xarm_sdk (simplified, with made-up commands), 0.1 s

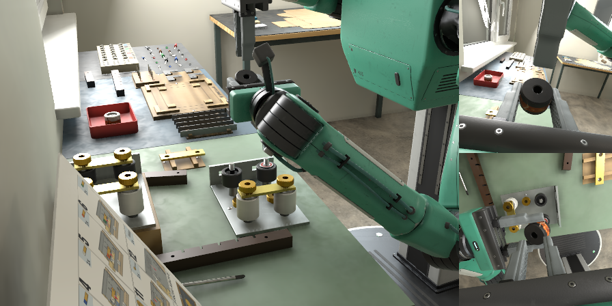R 542 159 292, -1 1 -100, -9 -100 -1, 23. L 540 154 233, -10 -100 2, -100 10 0, 39. Base. Camera 879 964 504, -32 -85 -42, -93 37 -3
right.set_servo_cartesian([541.9, 159.5, 291.8, -179.3, 0.4, -5.2])
right.set_gripper_position(179)
left.set_servo_cartesian([540.3, 154.0, 233.4, 10.7, -89.0, 73.8])
left.set_gripper_position(305)
base.move(0.0, 0.0, 0.0)

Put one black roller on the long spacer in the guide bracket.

right.set_servo_cartesian([541.1, 161.9, 285.5, -179.3, 0.4, -5.1])
left.set_servo_cartesian([540.2, 154.3, 233.5, 5.8, -89.1, 78.7])
left.set_gripper_position(271)
base.move(0.0, -0.1, 0.0)
